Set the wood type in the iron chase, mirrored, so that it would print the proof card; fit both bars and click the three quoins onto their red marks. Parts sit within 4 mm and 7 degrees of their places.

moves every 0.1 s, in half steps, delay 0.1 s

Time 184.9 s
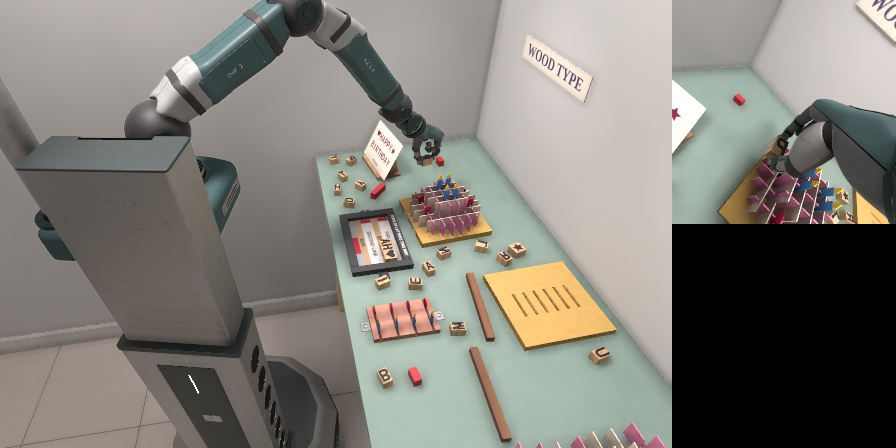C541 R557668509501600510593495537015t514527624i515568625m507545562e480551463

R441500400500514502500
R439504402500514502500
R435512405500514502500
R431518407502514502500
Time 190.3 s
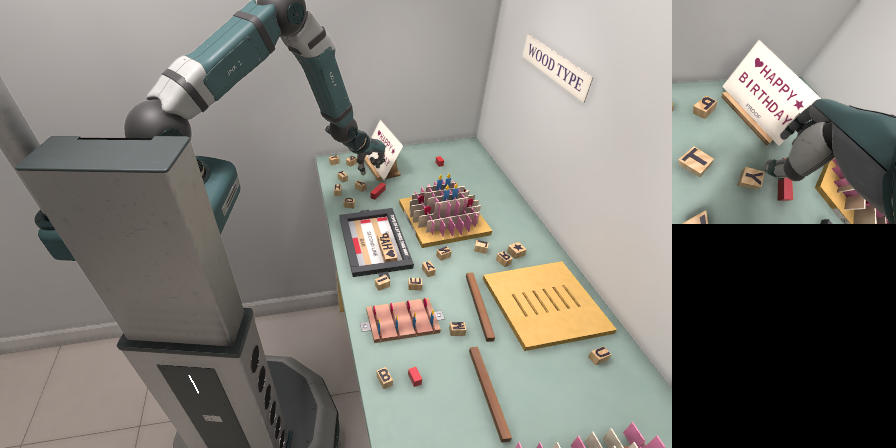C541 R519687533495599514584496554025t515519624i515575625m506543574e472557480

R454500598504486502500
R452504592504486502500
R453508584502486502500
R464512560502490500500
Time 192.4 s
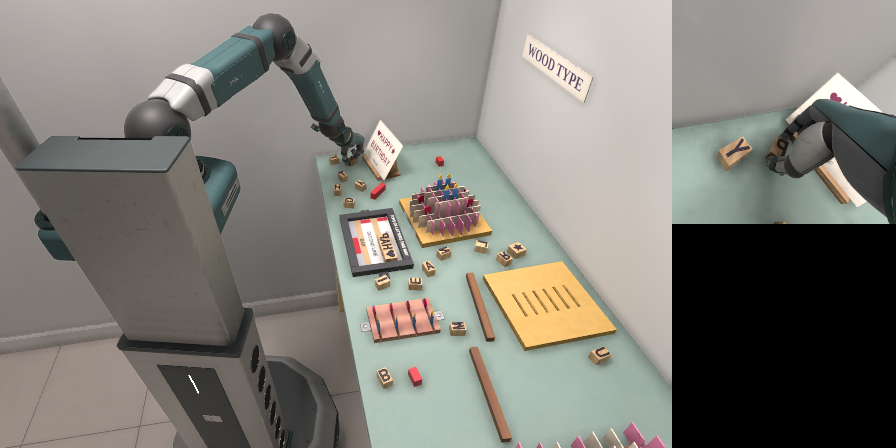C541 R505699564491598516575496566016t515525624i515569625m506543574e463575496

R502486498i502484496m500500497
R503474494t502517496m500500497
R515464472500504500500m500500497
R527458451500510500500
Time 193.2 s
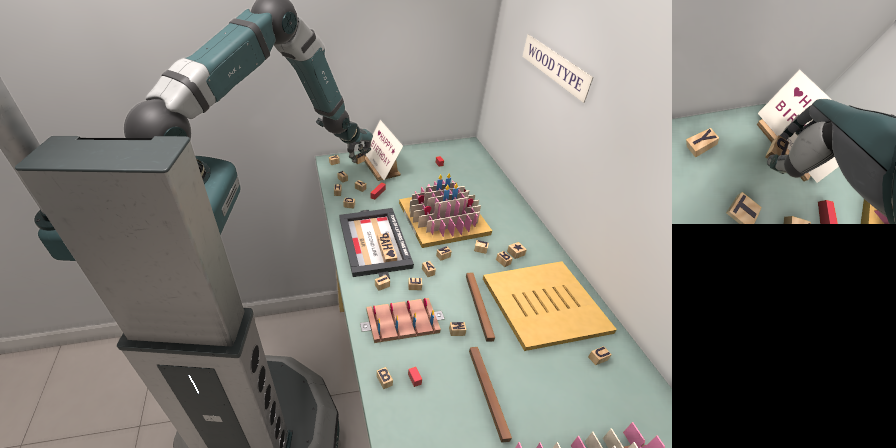C541 R512689550493598517580495560014t515527624i516568625m506543565e467563489

R513496474
R503500490500502500500
hold
Rm500501499
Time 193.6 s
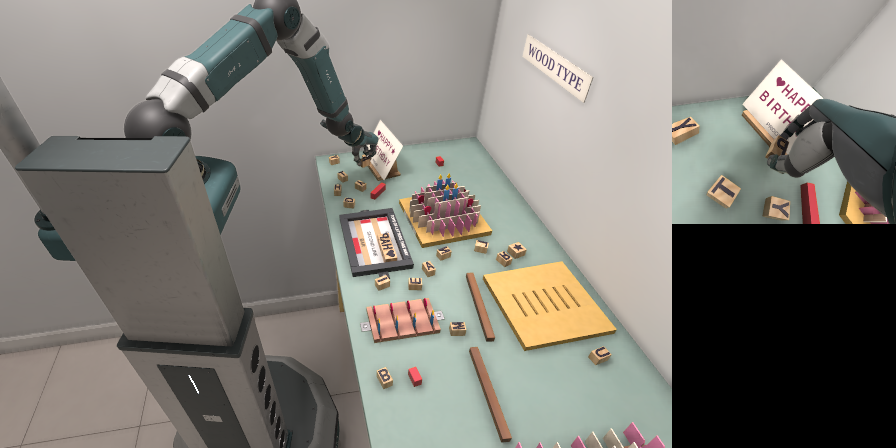C541 R515688544494598517582496557014t515527624i516568625m506544564e468560486

R502500498
R507500487498502500500
R513498470498504500500
R522498441498510500500
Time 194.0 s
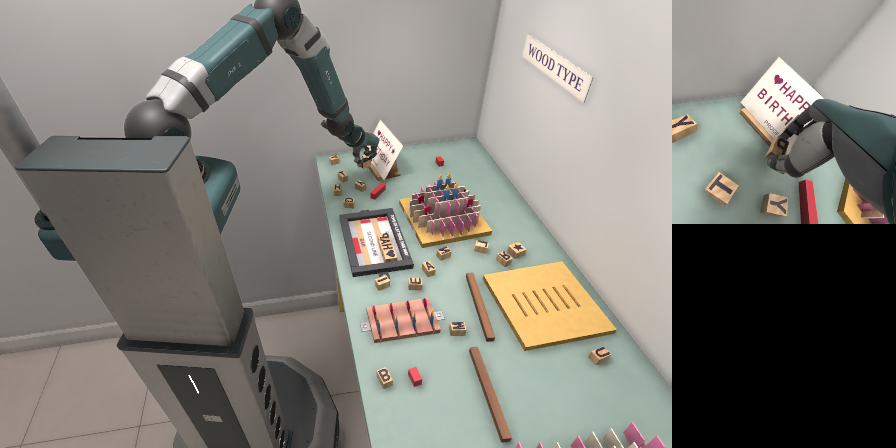C541 R516688542494598516583496556015t515527624i516568625m506545563e469560485

R529498416498514500500
R529500400500516500500
R527500394500518498500
R524500391498520500500
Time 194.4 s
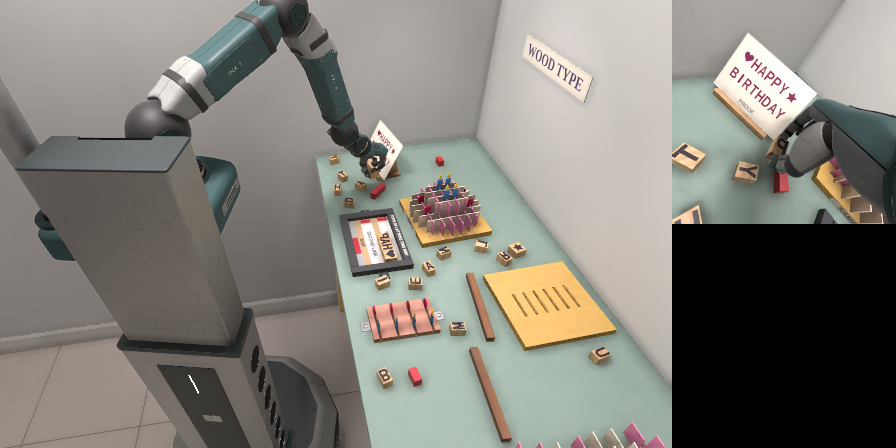C541 R522688524496599516588496547015t515527624i516568625m506545563e473557478

R520500389498520500500
R516500390498520500500
R510500388498520500500
R504500389498520498500
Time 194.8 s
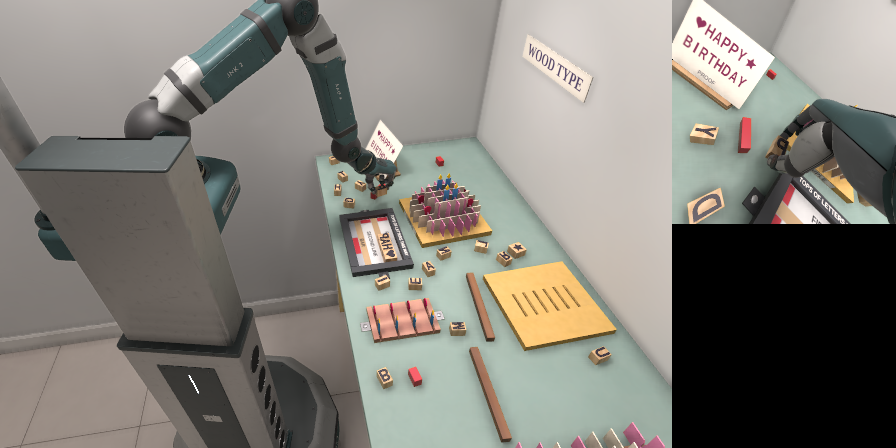C541 R525688501498599516594496533015t515527624i516568625m506545563e479553468

R500498389498520498500
R494500392498520500500
R491500400498520500500
R492500424498514500500
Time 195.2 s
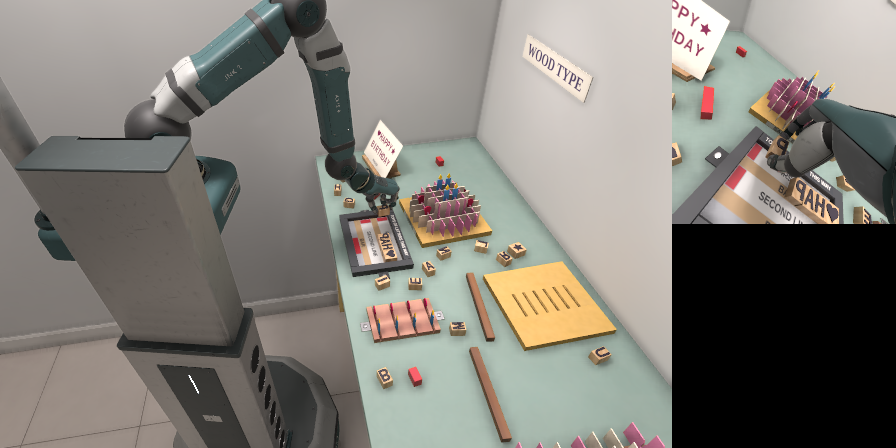C541 R524687478501599516598496519015t515527624i516568625m506545563e483550457

R493500451498510500500
R495500474
hold
R502500498
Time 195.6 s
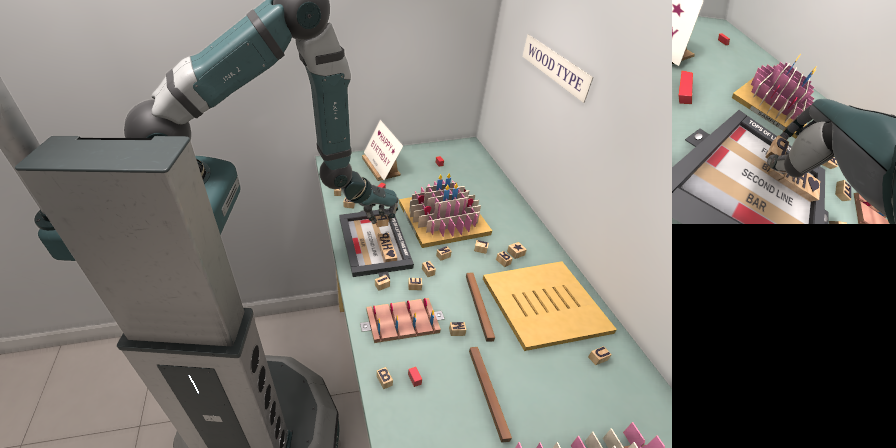C541 R523687470502599515599496513015t515527624i516568625m506545563e484549451

hold
R500502498
R500508498
R500516498500500498500
R502526498
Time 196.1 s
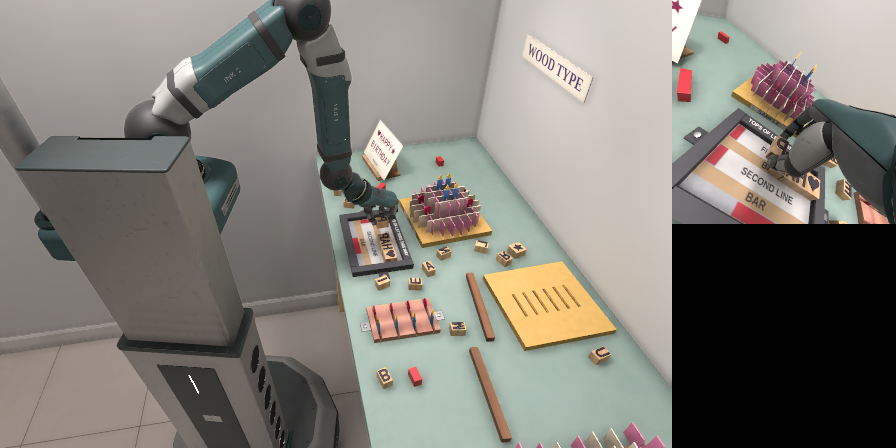C541 R523688469502599515599496513015t515527624i516568625m506545563e485550451

R500534498
R500532498
R500526500
R500518498500502500500
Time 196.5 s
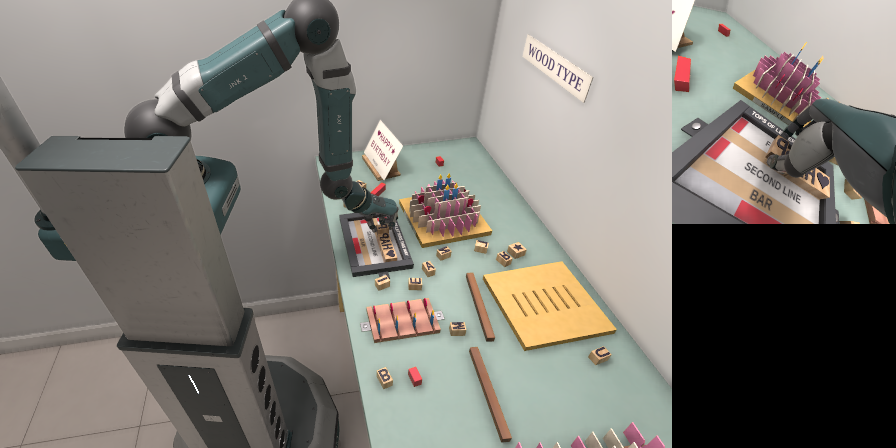C541 R523695469502599515599496513015t515527624i516568625m506545563e488556452

R500512498
R502508496
R501506494t503516495
hold
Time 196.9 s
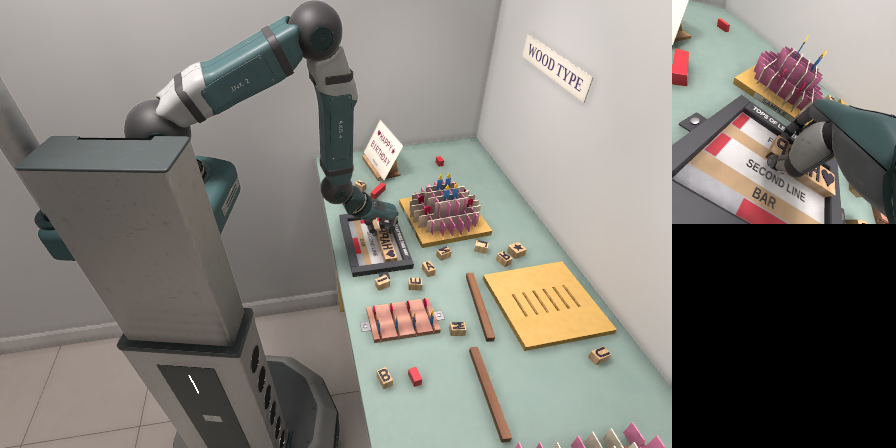C541 R523698468502599515599496512015t515527624i516568625m506545563e489559452

hold
hold
Rt501508498i501492498
Rt499500500i500499500
Rt500498500i500502500
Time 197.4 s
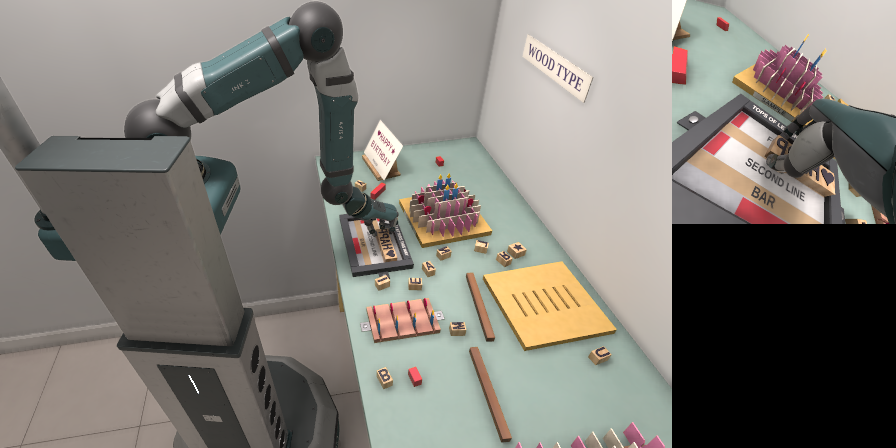C541 R523698468503599515599496512015t517527624i516569625m506545563e490560451

Rt500497500i500504500
Ri500503500
hold
Rt500497500m500499505
Rt499497500m500499506
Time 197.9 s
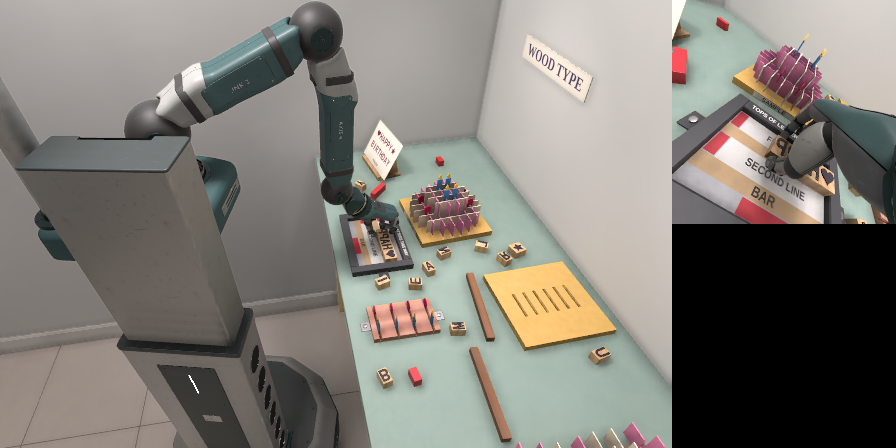C541 R523698468503599515599496512020t516524624i516573625m506545563e490560451

R500492500m500500506
R500478502m500500506
R500468520504500500500m500499505
R502466550506496499500m500499504
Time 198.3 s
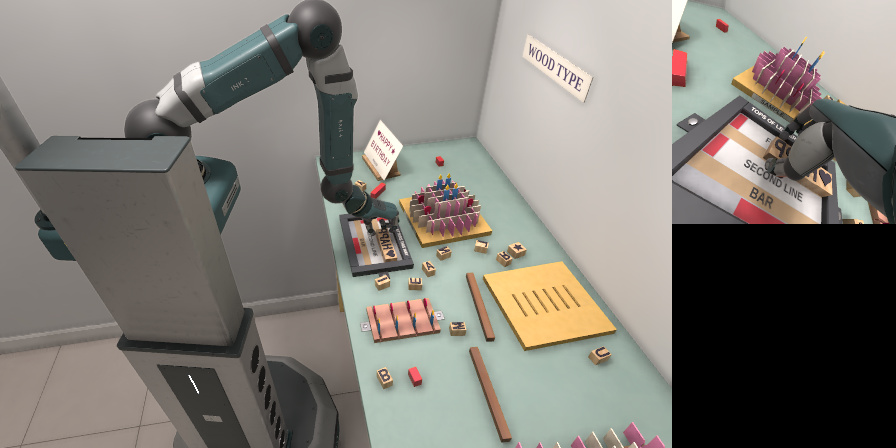C541 R524696468503599515599495512023t516521624i516573625m506544570e489558451

R503472578508492501500
R501484597510490501500
R495496603512490501500t500498500i500502500
R489500604512490501500
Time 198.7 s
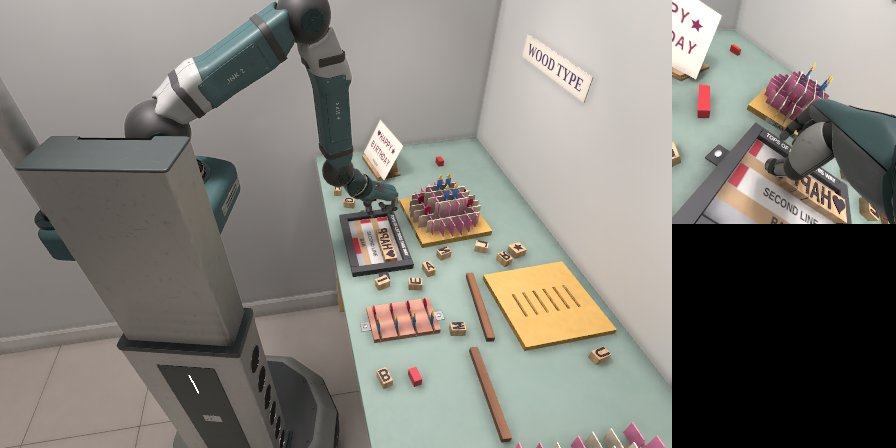C541 R524690483502598521598495517022t516521624i516573625m506543574e484554458

R483500602512490501500
R479500603512490503500
R475502601512492503500
R471502602512490503500
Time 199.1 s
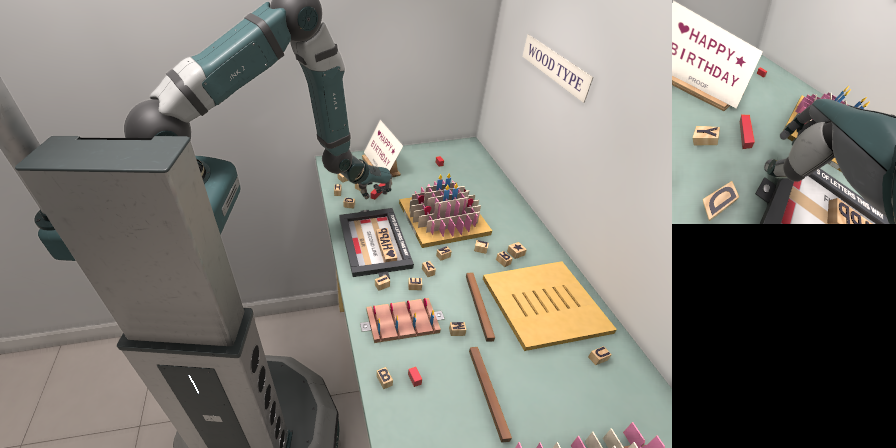C541 R521690505499596529597494523025t515519624i516575625m506543574e479556470

R467500600510490503500
R462500597510490503500
R456502595511490505500
R454502594511492505500
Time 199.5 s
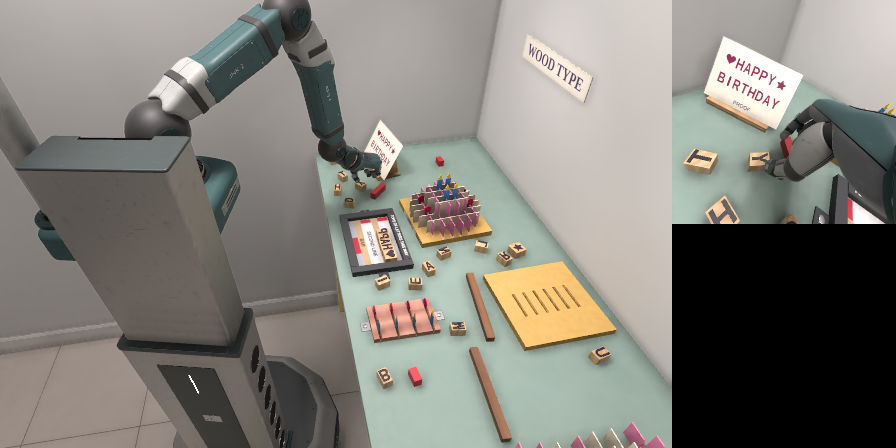C541 R514690526495593536595494530025t515519624i516575625m506543574e474559480

R452500592511492505500
R448500590511490505500
R443500587511490505500
R443500581509490505500
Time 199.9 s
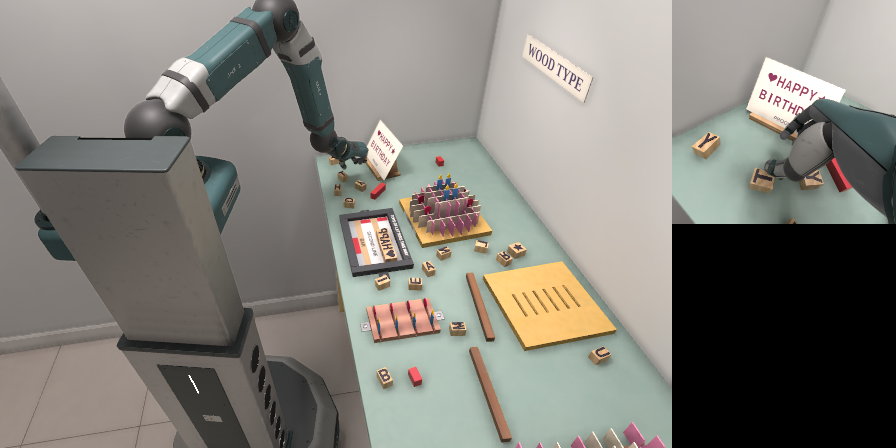C541 R504690545488590542593495536025t515519624i516575625m506543574e466563489

R449502566507492505500
R463500546506496503500
R479500526504498502500
R491500511
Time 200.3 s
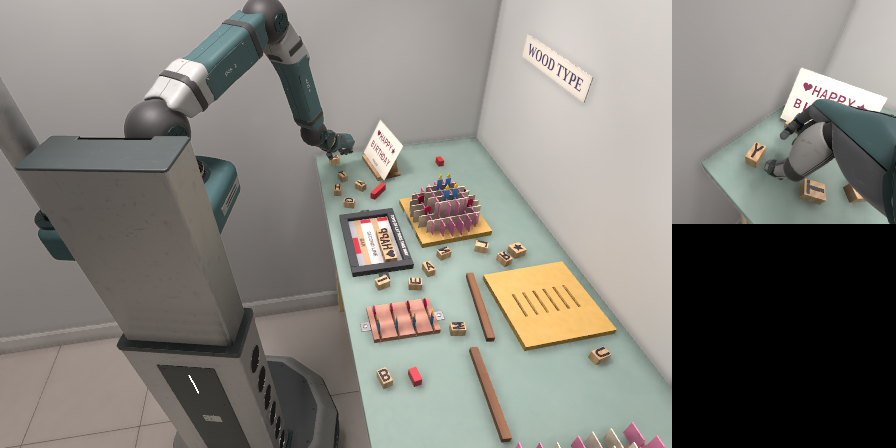C541 R494691560483587546591496540025t515519624i516575625m506543574e460565495

hold
R498500500500500500500
hold
hold
R497502506502500500500
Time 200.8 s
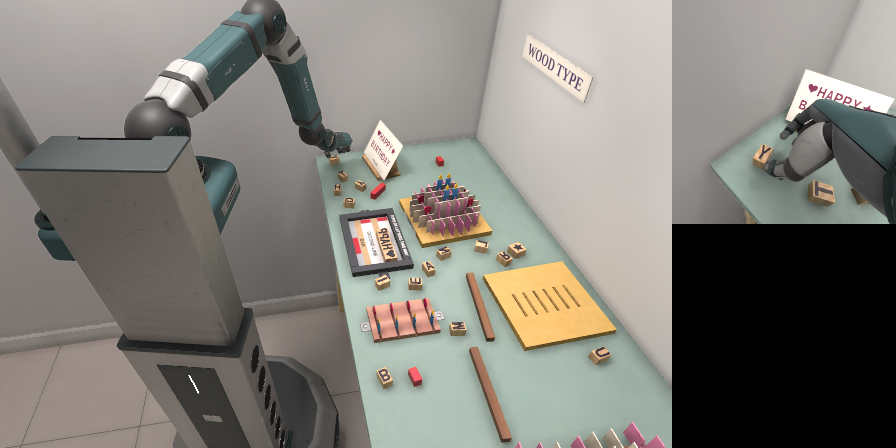C541 R493691561483587546591496541025t515519624i516575625m506543574e459566495

R494506515504500502500
R490514521504502504500
R490520523506502503500
R492528517
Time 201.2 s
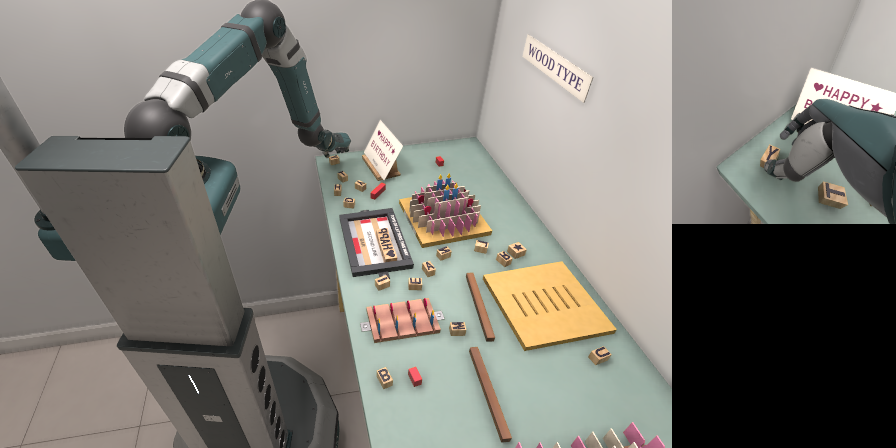C541 R491692564482586548591497540025t515519624i516575625m506543574e459568497

R497530506t500505500i500496500
R498524500
R500514500i500496500
Rt500503500i500496500
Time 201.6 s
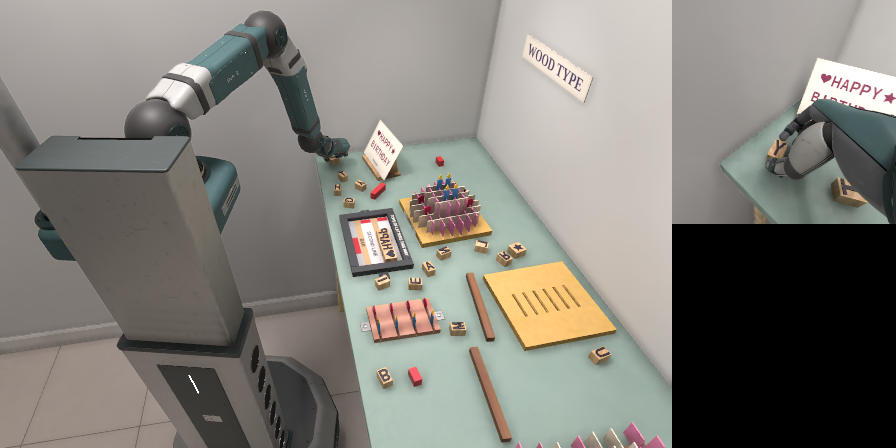C541 R490698566481584550592497540019t516523624i516571625m506543574e459574499

Rt499500500i500499500
R500502500t500505499i500494499m500500499
R500504500t501512497i501488497m500500497
R500502502494496497500t501515497i502485496
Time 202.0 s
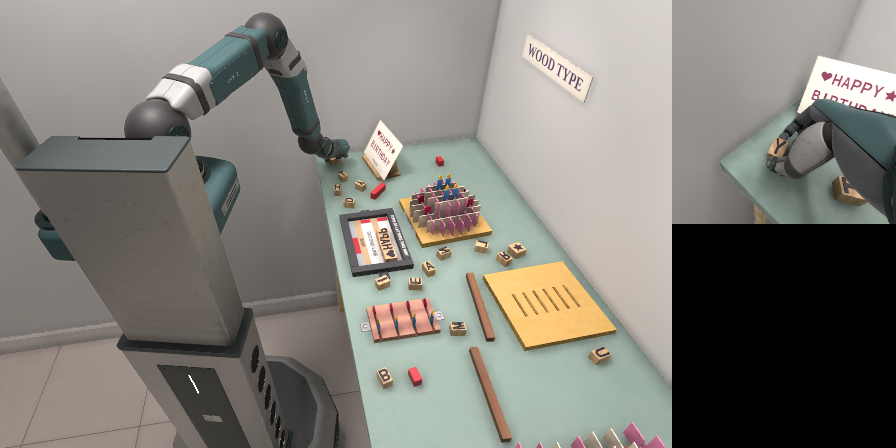C541 R490699566481584550592497540016t515525624i516569625m507543573e459575499

R500500502489490493500t501512497i502488497m500500497
R500498504483484490500t500510498i501490498m500500497
R500498504479478488500t500508498i500492498m500500497
R498500504476476487500t499506499i500494499m500500497
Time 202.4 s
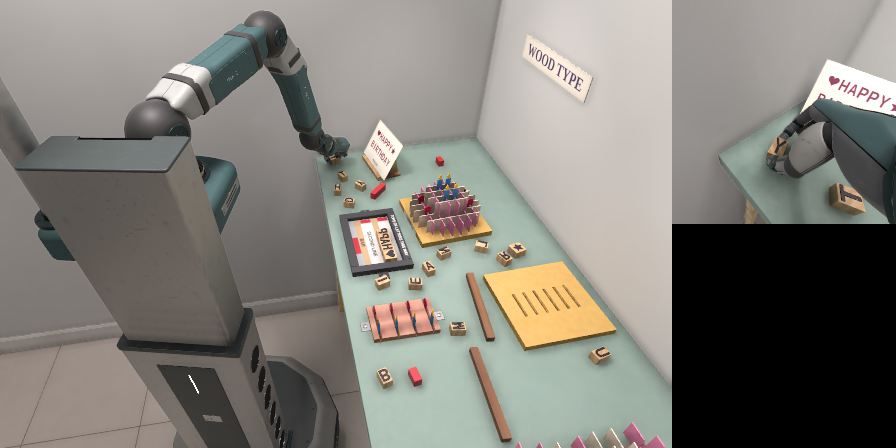C541 R490699566482590540587496549015t516526624i516568625m507543569e458574499

R498500504478474486500t499504499i500495499m500500497
R499498506480472484500t500502500i501497500m500500497
R498498504482472484500t500502500i500498500m500501499
R498500504485476488500t500501500m500501501
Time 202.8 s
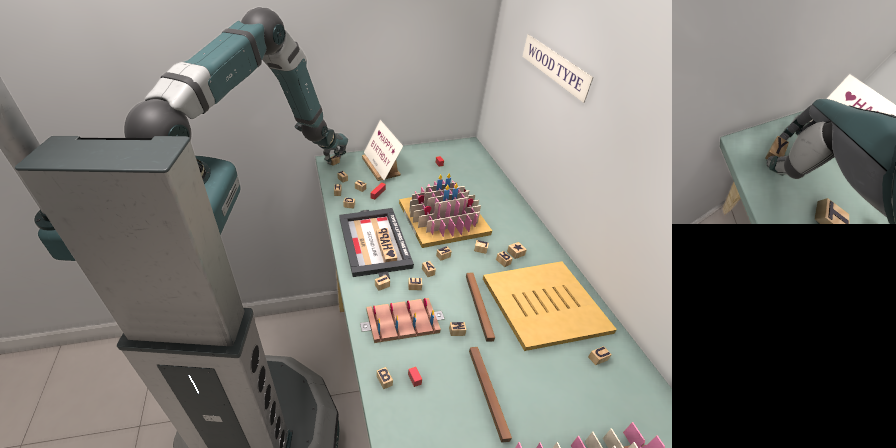C541 R490699567486597522576496565016t515525624i515569625m507543566e457572499

R498500502489482489500i500499500m500500503
R500500502493490495500t500501500m500500503
R500500500498496498500m500500503
R500500500
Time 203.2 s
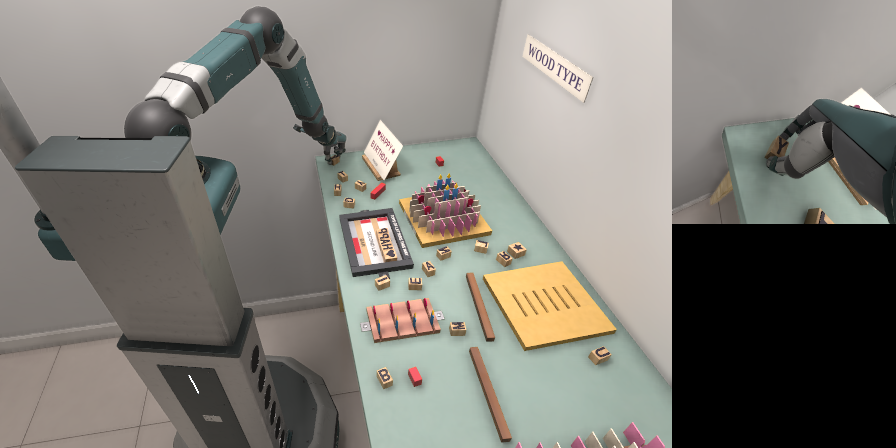C541 R490699567490599514568496574017t515524624i515569626m507544568e457572499

Rt500502499i500497499m500500502
Rt501508498i501492498
Rt501514497i502486496m500500498
Rt501517496i502483495m500500497
R500498500t501517496m500500497
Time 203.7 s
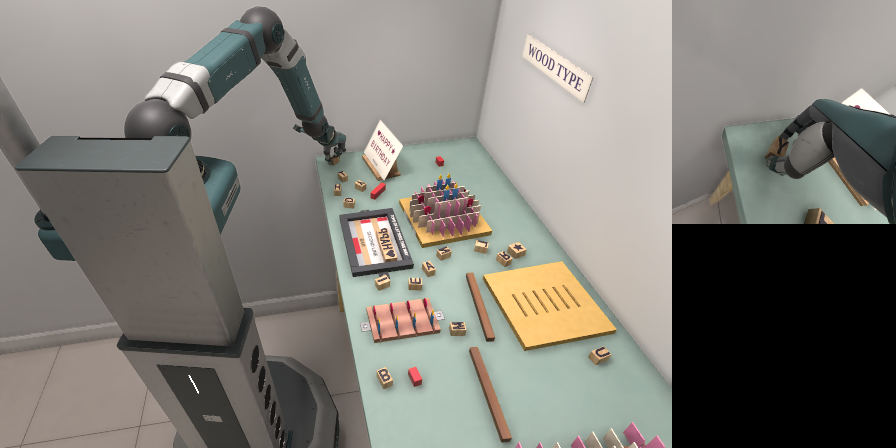C541 R490699567491599514567496574015t515526624i516568625m507544570e457572499

R502486498i502483495m500500497
R507472491500502500500t502517495m500500497
R525468467500508500500m500500497
R544468441500514500500
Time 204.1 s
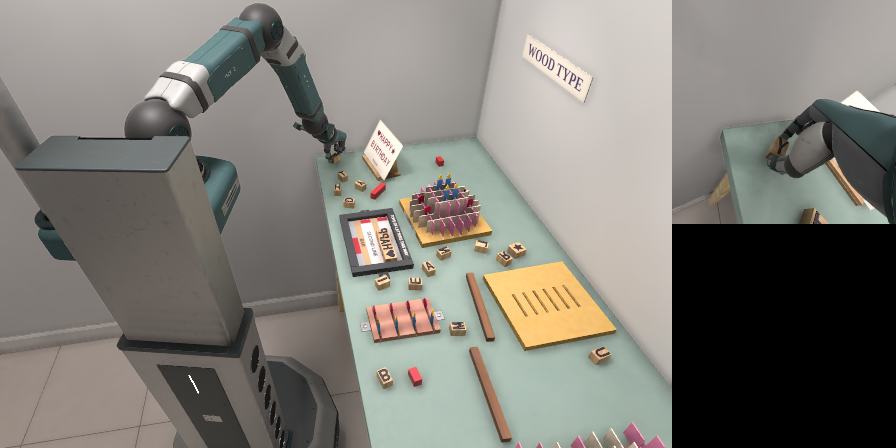C541 R491696566491599514568496573015t515526624i515567625m507544566e457569498

R556474423500518500500m500501498
R559482415500518500500
R556488409500520500500
R554490405500520500500
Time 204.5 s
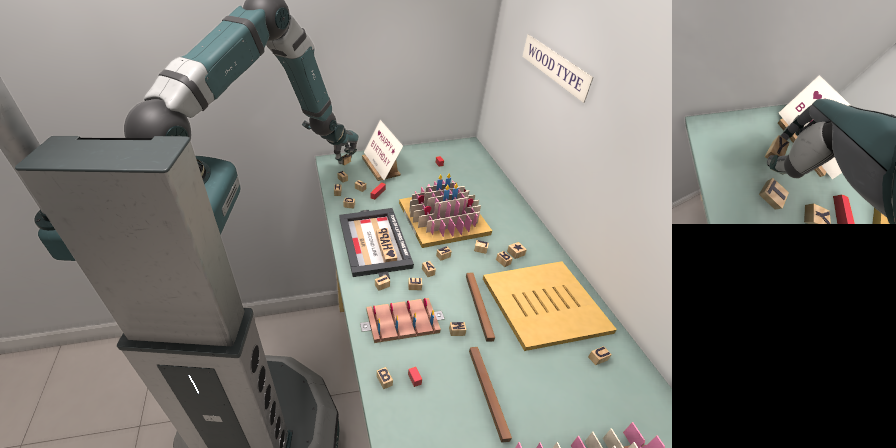C541 R501691551492598516576496565015t515526624i515568625m507545563e463562491

R550492404500520500500
R546492406500520500500
R537494419498516500500
R526496441498512500500
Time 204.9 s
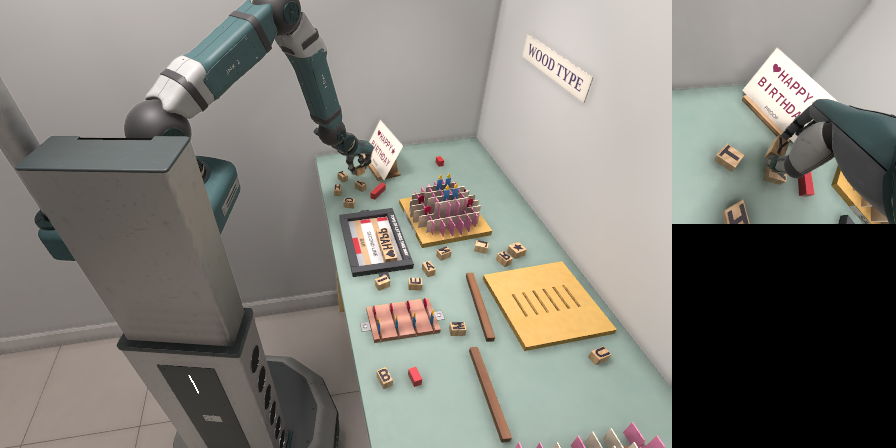C541 R511689534494598517584495554015t515527624i515568625m507545563e470557482

R515500468
R505500489500502500500
R502500498
hold
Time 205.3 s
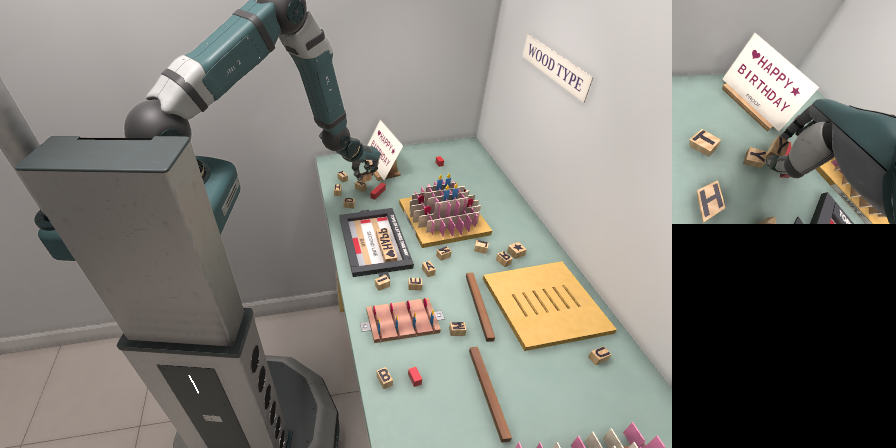C541 R515688524495598517588496548015t515527624i515568625m507545563e472555479

R502500496
R504498485500504500500
R511496471500506500500
R518496444500512500500t501517495
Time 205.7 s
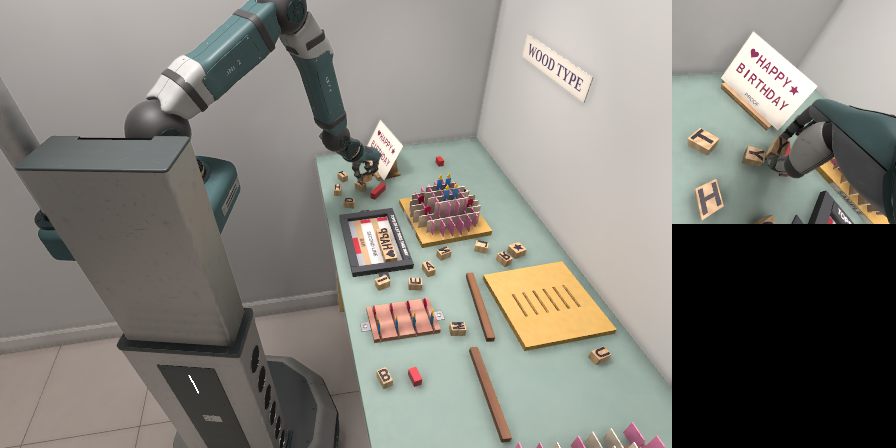C541 R516688522495598517588496547015t515527624i515568625m507545563e473555478

R523498419500518502500
R523498403500520500500
R521500397500520500500
R517500396500522500500
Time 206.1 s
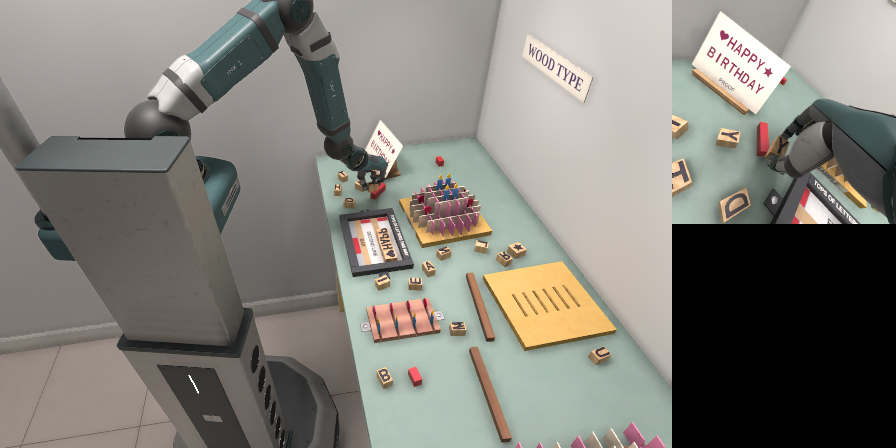C541 R520688507497598518593496537015t515527624i515568625m507545563e477553471

R512500394500522500500
R506500395500522500500
R503500403500520500500
R502500425500516500500
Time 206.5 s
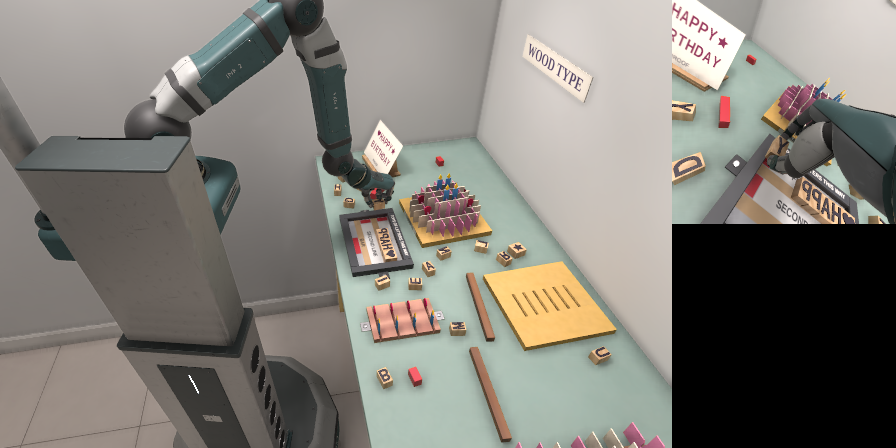C541 R522688485500598519598496521015t515527624i515568625m507545563e482551460

R501500452498510500500
R499500476
R499500490500502500500
hold
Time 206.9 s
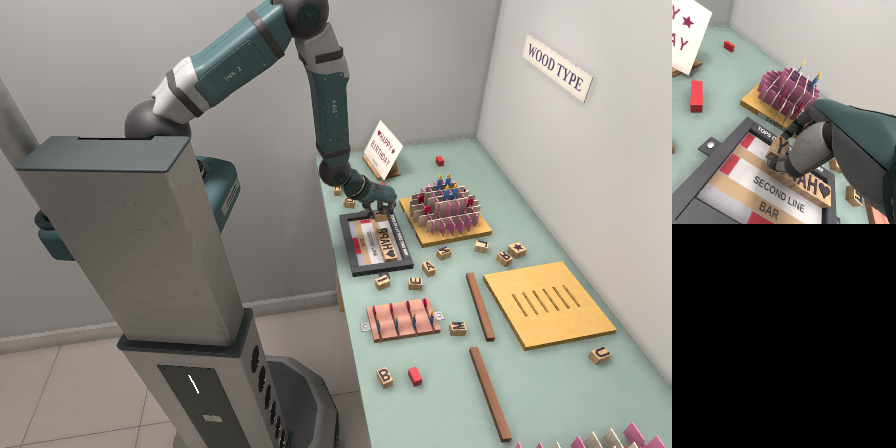C541 R522688474502598518599496513015t515527624i515568625m507545563e484550454

hold
R502508502498498502500
R502516504496498502500
R502526502496498502500
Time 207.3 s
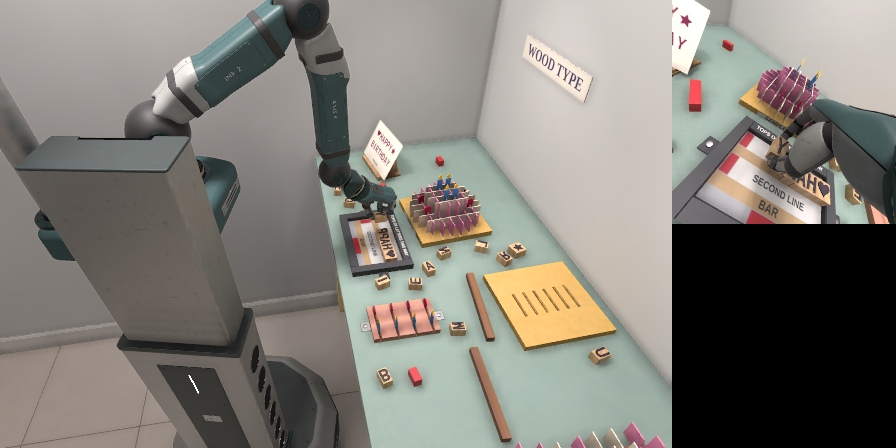C541 R522688474502598519599496513015t515527624i515568625m507545563e484551454

R500534500
R500532500
R500526500
R500518498
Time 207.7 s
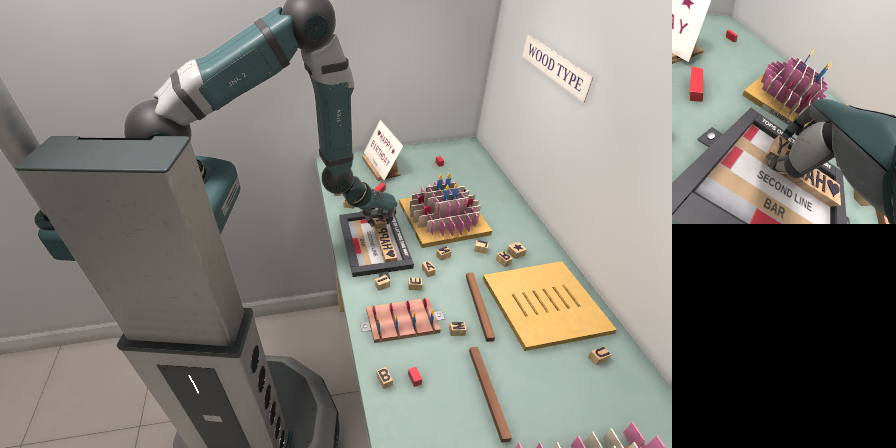C541 R523694474500599517599498514015t515527624i515568625m507545563e487556455

R500514498
R500510496
R501506494500502500500
hold
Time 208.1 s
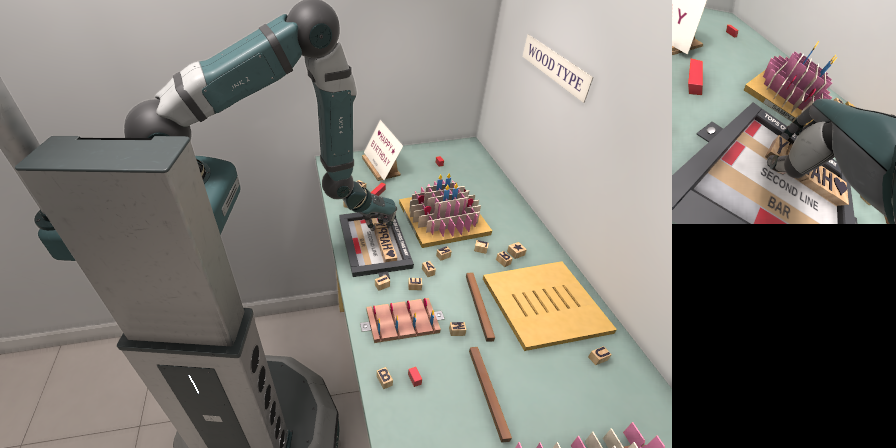C541 R523698474500599517599498514015t515527624i515568625m507545563e488559455

hold
hold
Rt500509498i501491498
Rt500501500i500499500
Rt500498500i500502500
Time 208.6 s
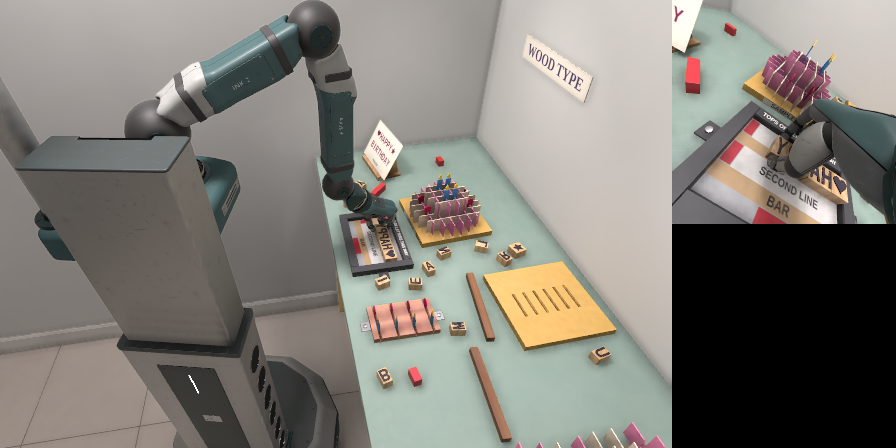C541 R523698473500599517599498513015t515526624i515568625m507545563e488560455

Rt500496500i500504500
Rt500497500
hold
Rt500498500m500499505
Ri500501500m500498507
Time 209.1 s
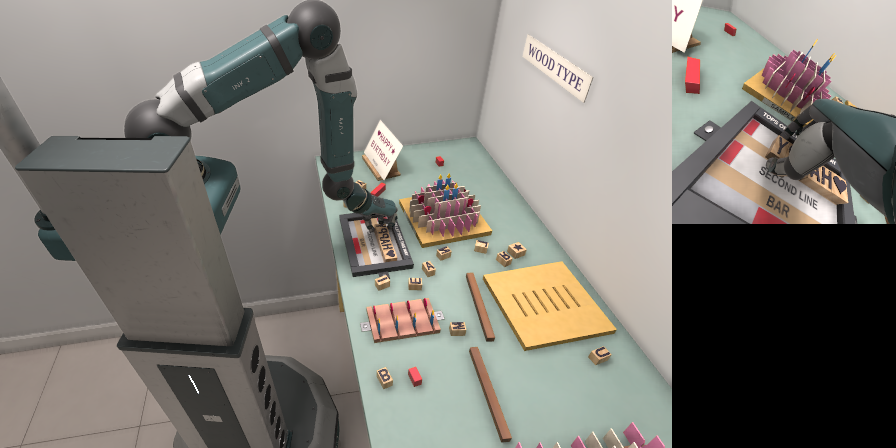C541 R523698473500599517599498513021t515522624i515572625m507545563e488560455

R500490500m500498507
R500476500m499500506
R498452500
R498426500m500500502
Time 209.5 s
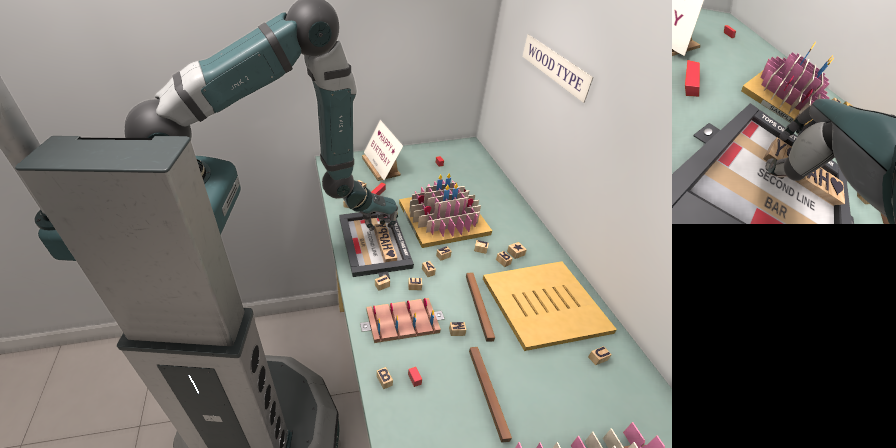C541 R523696473500599517599498513022t515521624i515573625m506543571e488557454

R500408500m500501502
R500402500
R500402500
R500404502
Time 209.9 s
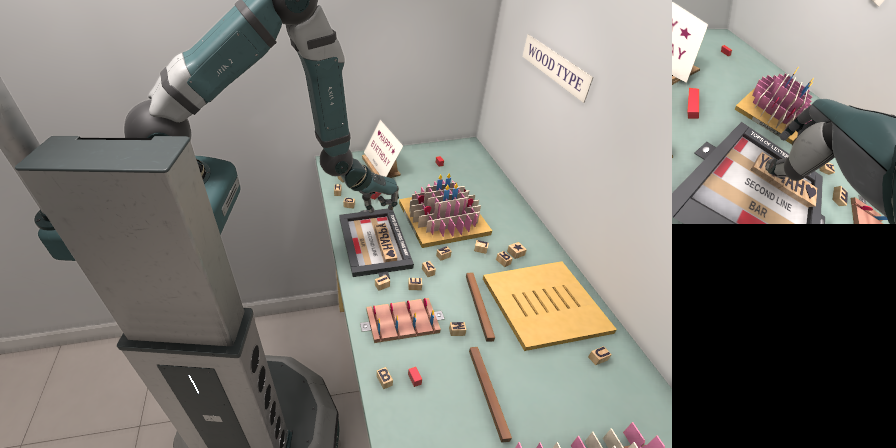C541 R523678473500599517599497513023t515521624i515573625m506544574e478541451

R500414502
R500434502
R500458502
R500482502
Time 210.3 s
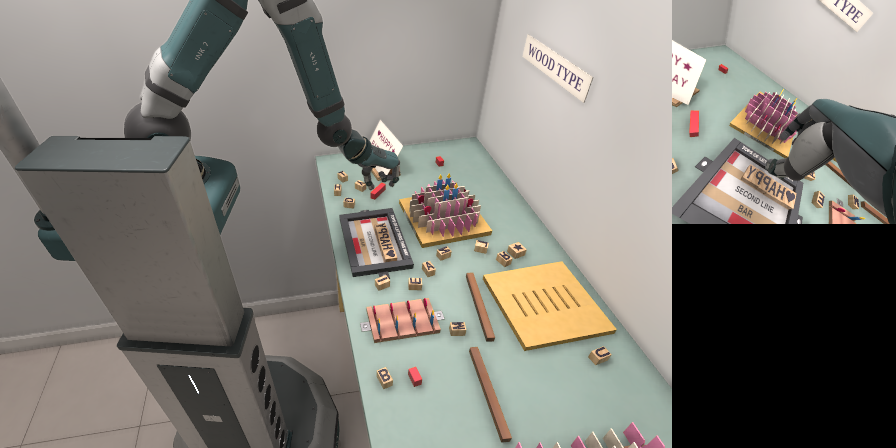C541 R523660473500599517599498513023t515521624i515573625m506544574e466527446

R500496500
hold
hold
B503500497
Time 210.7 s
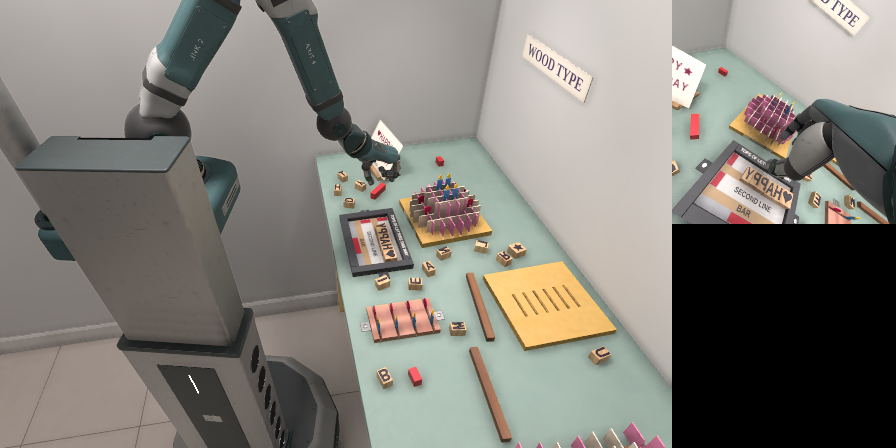C541 R523657473500599517599498513023t515521624i515573625m506544574e464525446

B511500488
B523499475
B535499461
R503502504 B545498451
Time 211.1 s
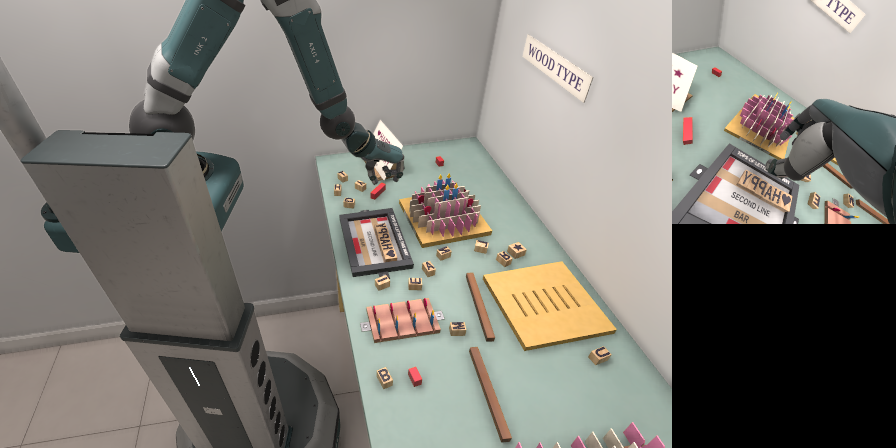C541 R526657474501599517600498508023t515521624i515573625m506544574e465525449

B554497442
B560496434
B564496431
B565496430
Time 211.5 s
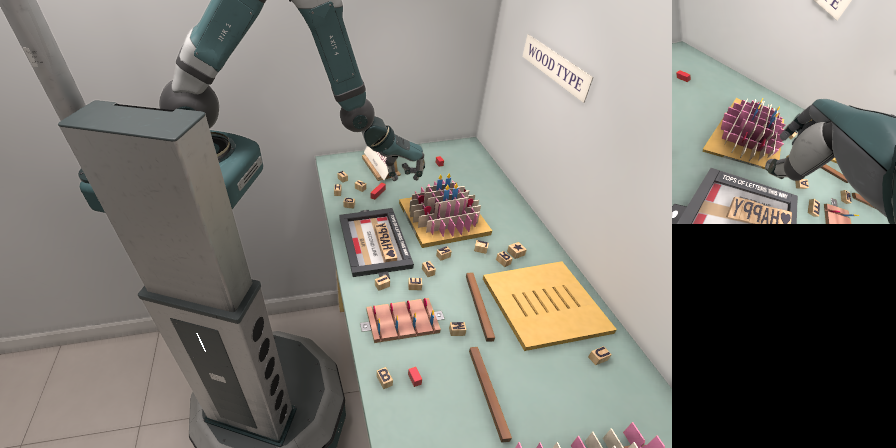C541 R540657476504599516599498490023t515521624i515573625m506544574e475525461

R501500497 B566496430
B563496432
B556497439
B549497447
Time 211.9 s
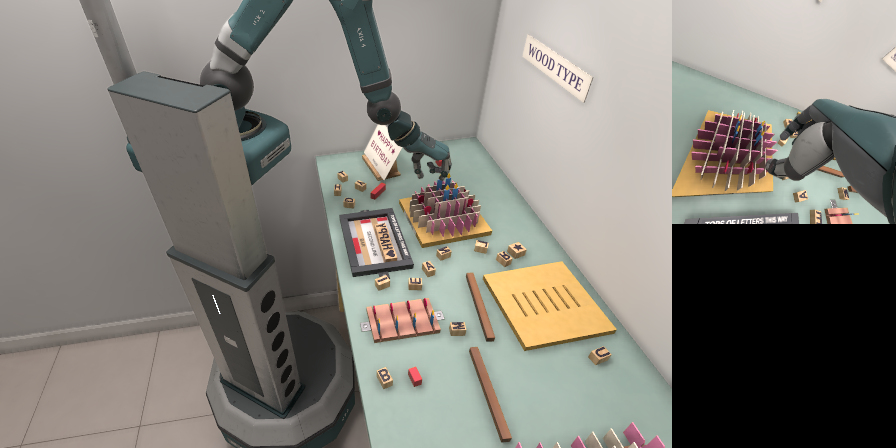C541 R557657475507599515595498470023t515521624i515573625m506544574e489525474

B539498458
B529499470
R498500501 B516499483
hold
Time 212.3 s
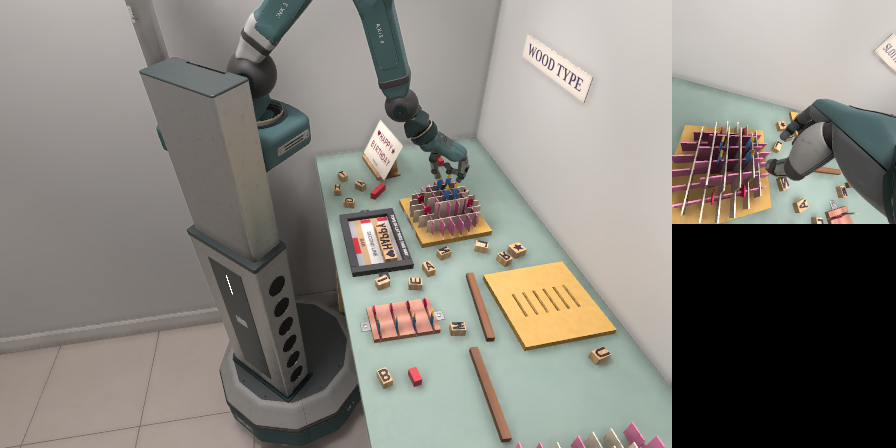C541 R565658473509599514592498460023t515521624i515573625m506544574e500525480

R496498498
hold
hold
hold
